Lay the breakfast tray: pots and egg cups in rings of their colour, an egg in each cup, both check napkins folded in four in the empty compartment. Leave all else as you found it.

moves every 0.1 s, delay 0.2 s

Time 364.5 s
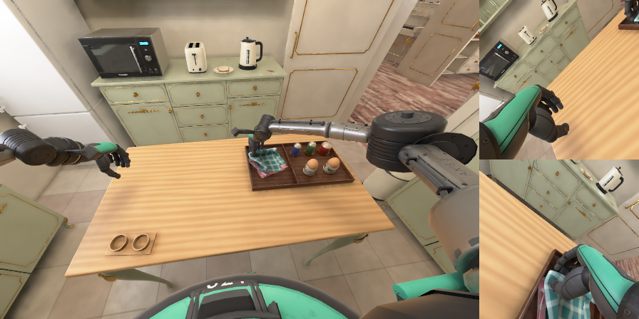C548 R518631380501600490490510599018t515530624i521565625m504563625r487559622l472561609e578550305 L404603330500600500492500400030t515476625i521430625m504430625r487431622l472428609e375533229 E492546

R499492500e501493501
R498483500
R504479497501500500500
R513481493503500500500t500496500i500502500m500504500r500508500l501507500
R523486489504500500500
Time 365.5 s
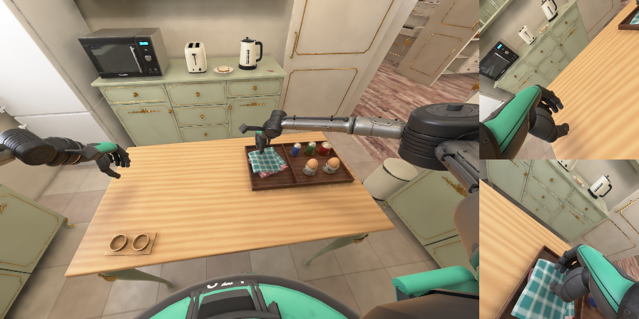C548 R526621376501600496490504599025t515526624i521567625m504567625r487567622l472569610e590544302 L404603330500600500492500400030t515476625i521430625m504430625r487431622l472428609e374533229 E492546

Rt500498500i500502500m500502500r500503500l500503500
R500499497502500500500t500492500i500508500m500508500r500508500l500509500
R500499493505500500500t500487500i500513500m500513500r500513500l501512500
R499500486510500501500t500488500i500512500m500512500r500511500
R497500481513499502500m500507500r500507500l500507499
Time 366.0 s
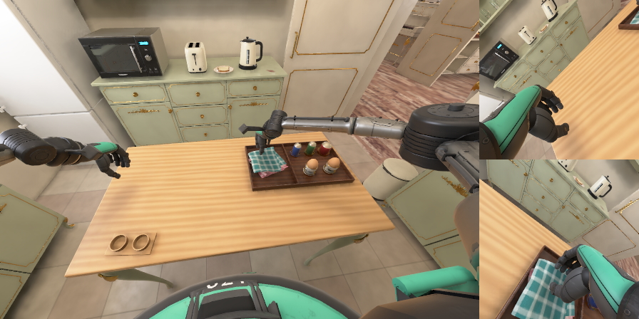C548 R525621375501600497490503599031t515524624i521570625m504570625r487571622l472573610e590544301 L404603330500600500492500400030t515476625i521430625m504430625r487431622l472428609e375533229 E492546

R496500478515499502500
R496499477516499502500
R496500477516499502500
R496500477516499502500
R496500478516499502500e507512491
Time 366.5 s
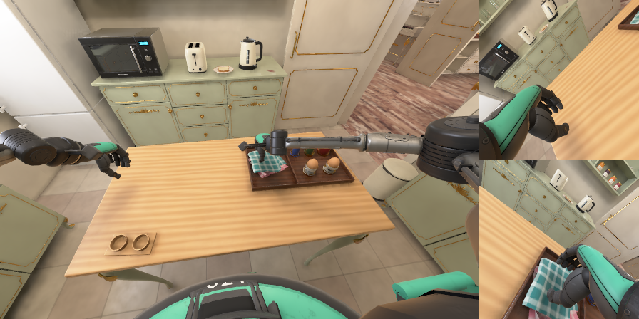C548 R524621366498597522489478597054t515512624i521582625m504582625r487582622l472584609e599549295 L404603330500600500492500400030t515476625i521430625m504430625r487431622l472428609e375533229 E492546

R496501478516500502500e505512492
R496502479516500502500e502514493
R496504481516499502500e500516494
R496509487513499502500
R495516492508499501500
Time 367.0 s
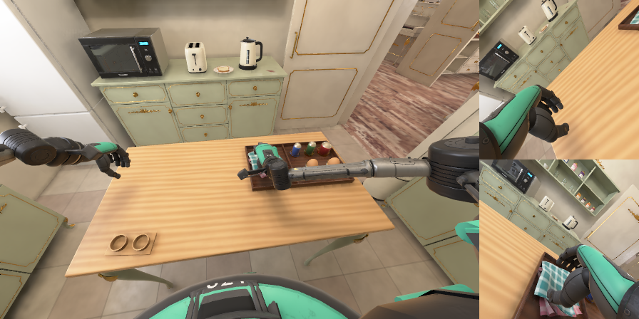C548 R522621357494589546489454588054t515512624i521582625m504582625r487582622l472585609e602554291 L404603330500600500492500400030t515476625i521430625m504430625r487431622l472428609e375533229 E492546

R496520498
R497521502
R498515503
hold
R500501500
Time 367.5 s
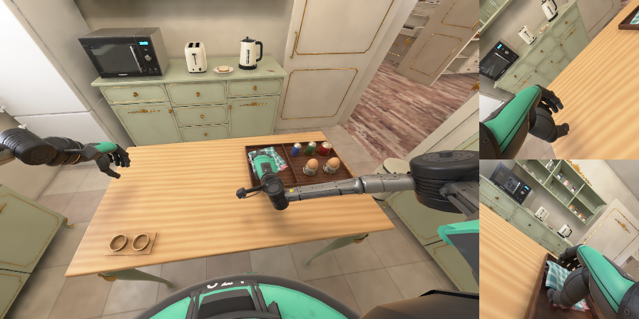C548 R520629354493582557489443581054t515512624i521582625m504582625r487582622l472585609e598562290 L404603330500600500492500400030t515476625i521430625m504430625r487431622l472428609e375533229 E492546

hold
hold
R501502503
R503505508
R503505511
R501503513e495499504
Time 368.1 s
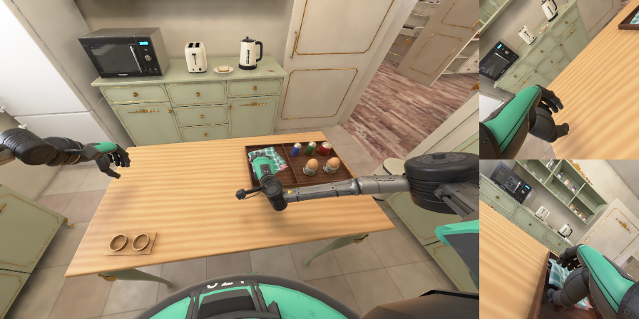C548 R520630355493582557489443581054t515512624i521582625m504582625r487582622l472585609e598562291 L404603330500600500492500400030t515476625i521430625m504430625r487431622l472428609e375533229 E492546

R499501513t500499501e494498505
R499500513t500499501e494498505
R499499513
R498498513
R499498509t500498500
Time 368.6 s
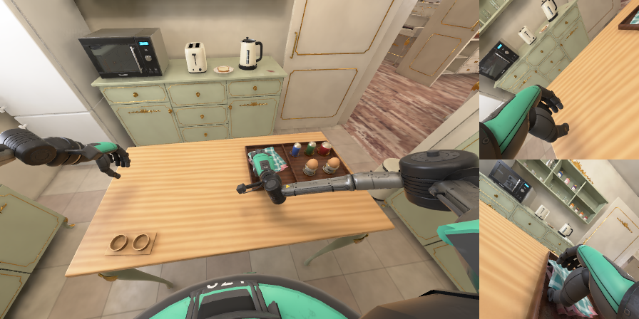C548 R520631362493582556489443581054t515513624i521582625m504582625r487582622l472585609e596562293 L404603330500600500492500400030t515476625i521430625m504430625r487431622l472428609e375533229 E492546

R499498504t500499500
hold
Rt500501500
hold
R500497499
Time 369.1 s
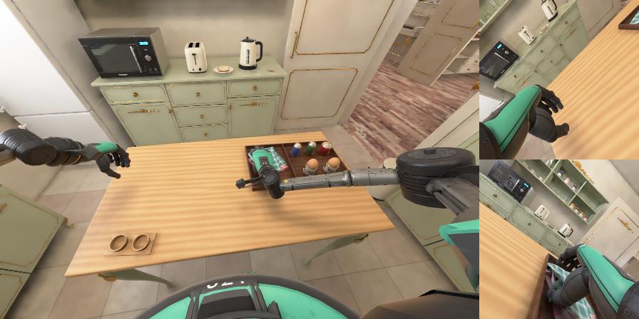C548 R519631365493582557489443581055t515511625i521582625m504582625r487582622l472585609e595561293 L404603330500600500492500400030t515476625i521430625m504430625r487431622l472428609e375533229 E492546

R500492498
R501488498
R501487498
R500487500
R500487502
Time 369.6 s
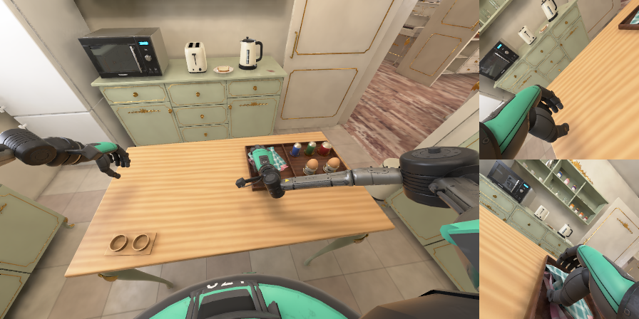C548 R520628364493582557489443581055t515512625i521582625m504582625r487582622l472585609e596560293 L404603330500600500492500400030t515476625i521430625m504430625r487431622l472428609e375533229 E492546

R500491502
hold
hold
R502498491e503497499
R505498482e508497495
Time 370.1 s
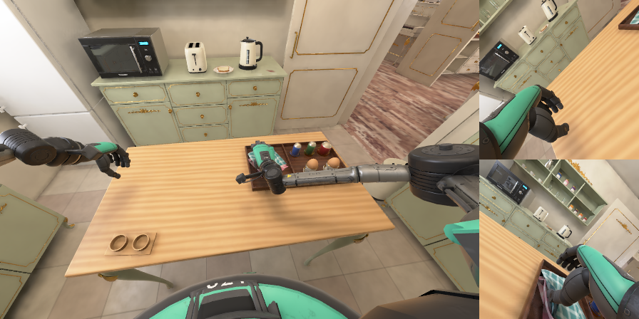C548 R520623364493582557489443581055t515512625i521582625m504582625r487582622l472585609e598559292 L404603330500600500492500400030t515476625i521430625m504430625r487431622l472428609e375533229 E492546

R513498478e515496490
R522500480e519496486
R530502490e522493484
R535504500e521492483
R535506507e517492485
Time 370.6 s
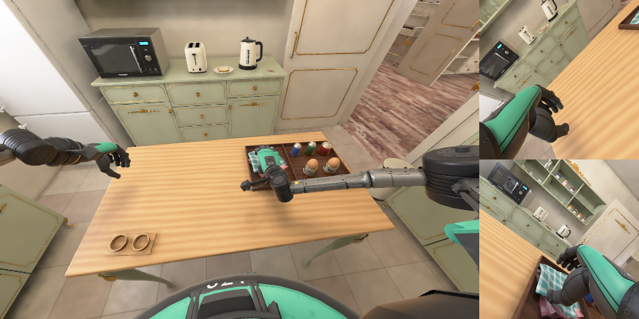C548 R526623356493582557489443581055t515512625i521582625m504582625r487582622l472585609e605556287 L404603330500600500492500400030t515476625i521430625m504430625r487431622l472428609e375533229 E492546

R531508510
R524509511
R519508510
R511505506
hold
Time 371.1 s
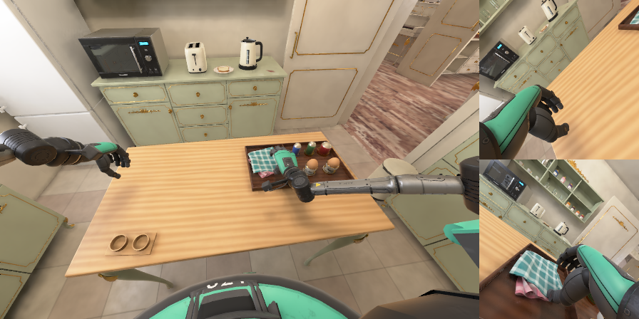C548 R541627360492582557489443581055t515512625i521582625m504582625r487582622l472585609e611554282 L404604330500600500492500400030t515476625i521430625m504430625r487431622l472428609e375533229 E492546

hold
hold
hold
R500501506
R501503511
R501506510
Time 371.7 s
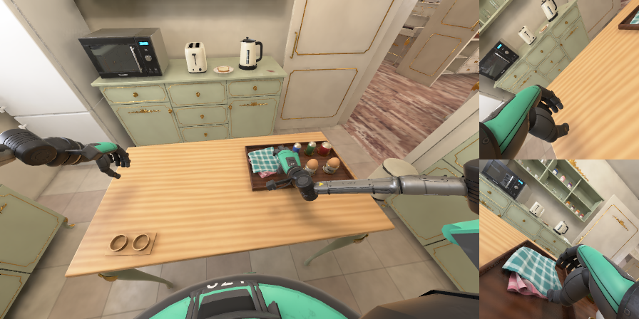C548 R543628362493582557489443581055t515512625i521582625m504582625r487582622l472585609e611554282 L404604330500600500492500400030t515476625i521430625m504430625r487431622l472428609e375533229 E492546

R501508506
R504506504
R508503503
R511501503
R511500503t500499500
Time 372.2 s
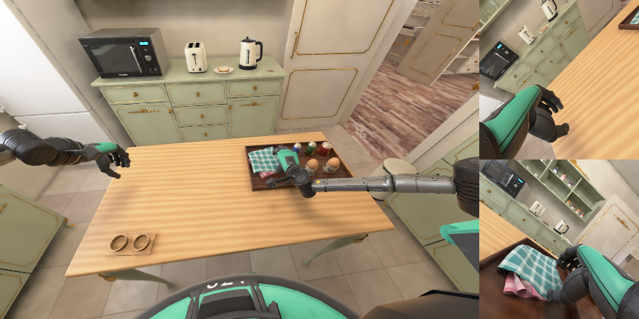C548 R544630365493582557489443581054t515512625i521582625m504582625r487582622l472585609e610555283 L404604330500600500492500400030t515476625i521430625m504430625r487431622l472428609e375533229 E492546

R507500502
hold
hold
R500500500
hold
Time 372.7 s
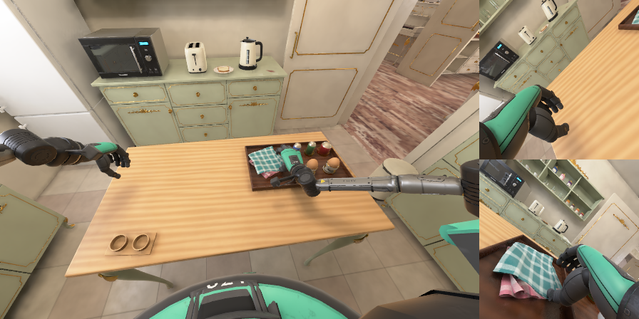C548 R548631366493582557489443581054t515512624i521582625m504582625r487582622l472585609e611555282 L404604330500600500492500400030t515476625i521430625m504430625r487431622l472428609e375533229 E492546

R496500499t499498500
R492500497e496500505
R488500495e495500506
R488498495
R492495495t501498500
R498491494
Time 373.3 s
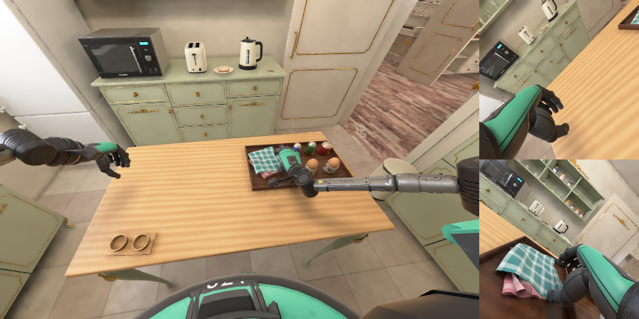C548 R545631365493582557489443581054t514512624i521582625m504582625r487582622l472585609e610555283 L404603330500600500492500400030t515476625i521430625m504430625r487431622l472428609e375533229 E492546

R504493490t501500500
R507498486t500501500
R507506486t500501500
R505509490
R503508495
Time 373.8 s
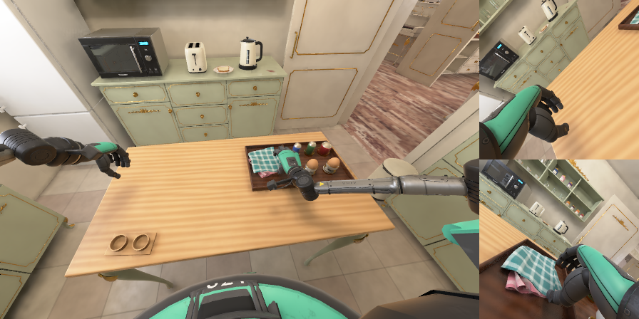C548 R544628361493582557489443581056t515511624i521582625m504582625r487582622l472585609e612554281 L404603330500600500492500400030t515476625i521430625m504430625r487431622l472428609e375533229 E492546

hold
hold
hold
R498498503
R496497507
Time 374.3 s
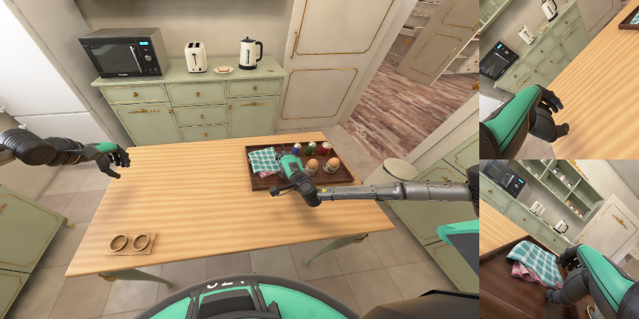C548 R546631358493582557489443581055t515511624i521582625m504582625r487582622l472585609e613555280 L404603330500600500492500400030t515476625i521430625m504430625r487431622l472428609e375533229 E492546

R496496509
R497497510
R499496510
R499496510
R499496509
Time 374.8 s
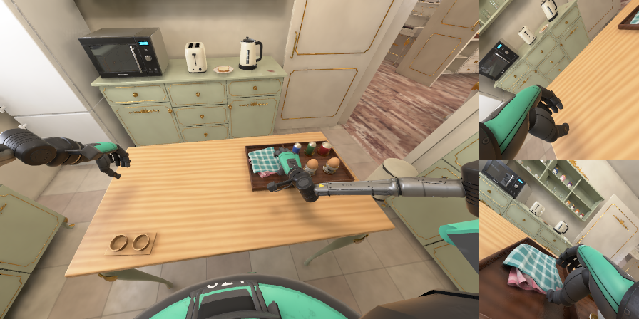C548 R544630362493582557489443581055t515511624i521582625m504582625r487582622l472585609e611555281 L404603330500600500492500400030t515476625i521430625m504430625r487431622l472428609e375533229 E492546

R499497509e496497506
R499498506
hold
hold
hold
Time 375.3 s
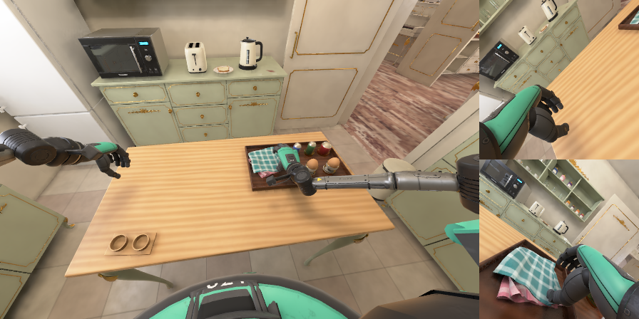C548 R544628366493582557489443581055t515511624i521582625m504582625r487582622l472585609e610554283 L404603330500600500492500400030t515476625i521430625m504430625r487431622l472428609e375533229 E492546

R502499493
R503500487
R503504485
R502507489
R501508496
R500506504
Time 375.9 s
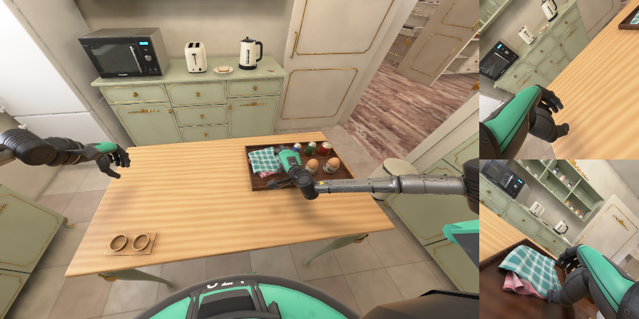C548 R544629362493582557489443581055t515511624i521582625m504582625r487582622l472585609e611554281 L404603330500600500492500400030t515476625i521430625m504430625r487431622l472428609e375533229 E492546

R499504509
R498501511
R499499511
R499497510
R500497506
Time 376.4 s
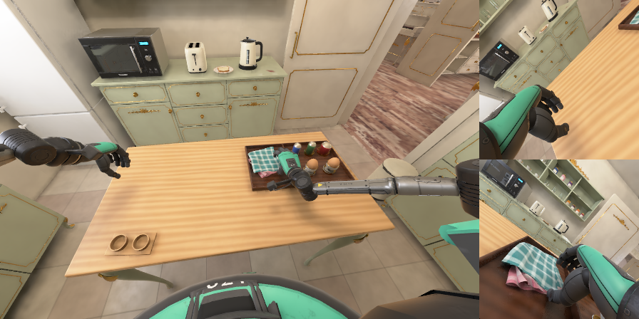C548 R544631364493582557489443581054t515512624i521582625m504582625r487582622l472585609e610555282 L404603330500600500492500400030t515476625i521430625m504430625r487431622l472428609e375533229 E492546

R499498502
hold
hold
R500496503
R500492505
R499492508
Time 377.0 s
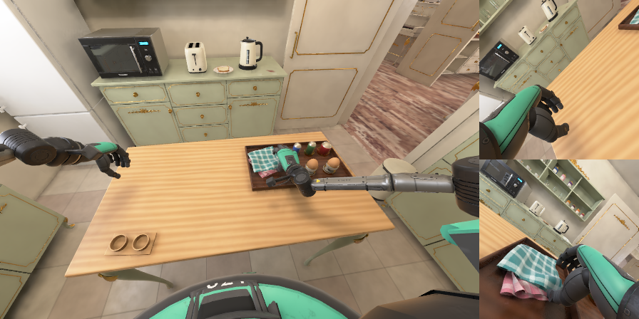C548 R544631366493582557489443581055t515512624i521582625m504582625r487582622l472585609e609555283 L404603330500600500492500400030t515476625i521430625m504430625r487431622l472428609e375533229 E492546

R499494509
R499497507
hold
hold
hold
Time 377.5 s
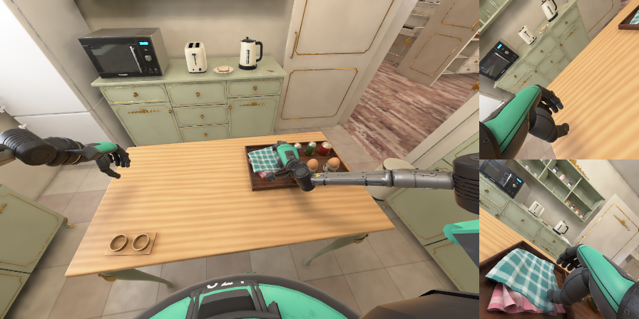C548 R544628370493582557489443581055t515512624i521582625m504582625r487582622l472585609e609554284 L404603330500600500492500400030t515476625i521430625m504430625r487431622l472428609e375533229 E492546

R499491497499500500500e503492500
R498480494497499500500
R497468492495499499500
R495463489492498499500
R490462484490497498500
